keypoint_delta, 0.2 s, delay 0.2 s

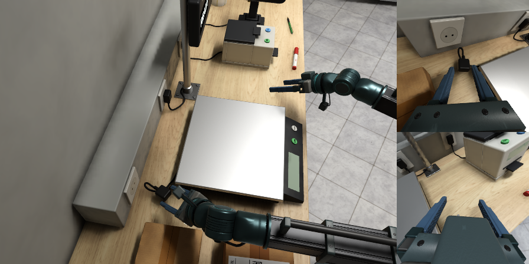R 303 805 797, -65 58 50, 72 25 65, 80. L -78 819 368, -55 64 54, 53 -23 81, 43. Camera 887, 0 81 59, 100 -1 0

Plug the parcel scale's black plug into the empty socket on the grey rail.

R500501499 L469512523527522494526525495
